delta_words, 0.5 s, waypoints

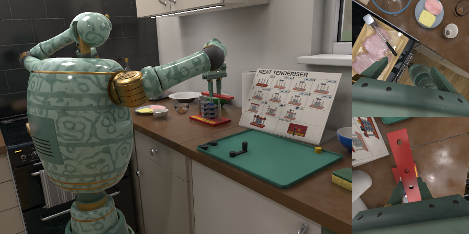R 167 286 1379, 0 100 0, -83 -1 -56, 36. L -434 162 1537, 18 96 23, 78 0 -62, 110. Base. Camera 446, -2 27 96, 100 6 0

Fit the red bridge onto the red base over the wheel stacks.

R left 53 down 7 away 77 tipaway 0 close 10 L right 0 tipaway 0 B500500500
